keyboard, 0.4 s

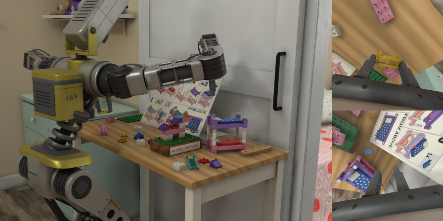R 194 277 1647, 12 96 24, 17 -25 95, 30. L -294 420 1908, 20 98 3, -89 17 42, 55. Base. Camera 498, 0 21 98, 100 -1 0

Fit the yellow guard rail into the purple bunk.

R> a65 r17 w57 k6 e26 j15 L> d94 r35 s6 i9 e18 l16 x10
